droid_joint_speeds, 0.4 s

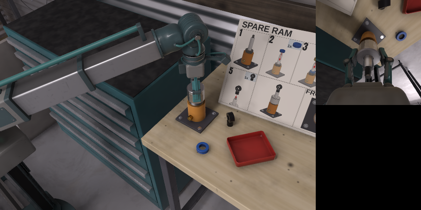R joints -54 100 185 185 0 -100 -168, 529 662 1006, 0 0 -100, 67 -74 0, 56. Torso joints 597. Base. Camera 960 117 1646, -54 47 -70, 74 66 -13

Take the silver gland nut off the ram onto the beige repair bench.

[0.00, 0.06, 0.005, 0.004, 0.00, -0.06, 0.00, 0.52, 0.000, 0.000, 0.000, 0.000]
